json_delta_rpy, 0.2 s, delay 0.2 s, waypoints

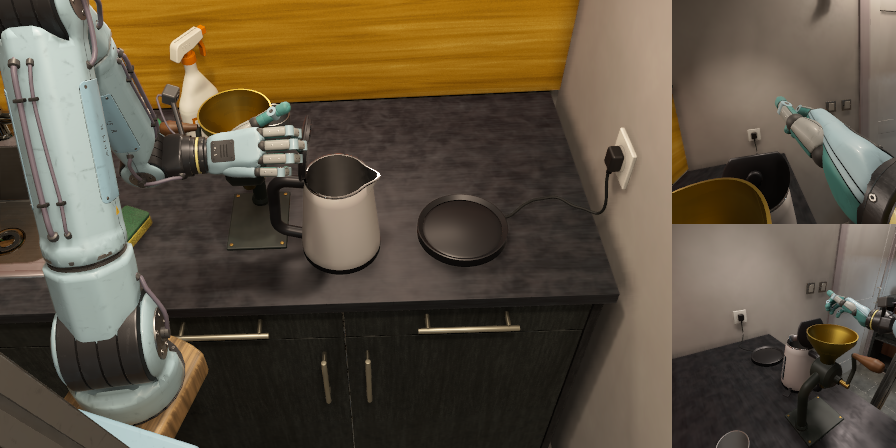R 624 -145 311, 67 -56 -48, -26 -79 56, 0, tips 64 96 79, 23 80 105, 5 85 111, -13 79 106, -32 69 91. Camera -168 -538 1062, 63 26 -73, 32 -95 -6

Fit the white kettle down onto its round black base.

{"arm": {"position": {"x": -15.2, "y": 41.3, "z": -34.7}, "rotation": {"roll": 3.5, "pitch": -18.8, "yaw": -0.4}, "index": {"index_x": 0.0, "index_y": 0.8, "index_z": 0.5}, "middle": {"middle_x": 0.0, "middle_y": 0.7, "middle_z": 0.8}, "ring": {"ring_x": -0.1, "ring_y": 0.1, "ring_z": -0.1}, "little": {"little_x": -0.4, "little_y": -0.3, "little_z": 0.5}}}
